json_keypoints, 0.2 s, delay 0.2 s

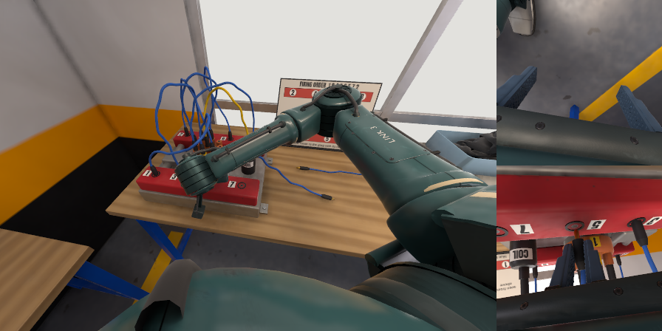R 480 -38 952, 69 -12 -71, 18 98 0, 14. L 53 376 425, -1 -2 -100, 1 100 -2, 110. Base. Head -20 43. Camera 107 -28 1320, 69 -25 -68, -34 -94 0
{"right": {"points": [397.2, -22.9, 1037.1, 477.2, -54.7, 951.7, 483.4, -20.9, 951.8]}, "left": {"points": [54.3, 377.7, 544.8, 54.0, 440.7, 423.8, 52.8, 310.8, 425.8]}, "base": [0.0, 0.0, 0.000], "head": [-0.350, 0.750]}

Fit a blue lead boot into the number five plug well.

{"right": {"points": [396.9, -23.9, 1024.1, 478.2, -48.7, 938.8, 481.8, -29.0, 938.8]}, "left": {"points": [54.4, 377.7, 544.8, 54.1, 440.8, 423.8, 52.9, 310.8, 425.9]}, "base": [0.1, 0.0, 0.000]}
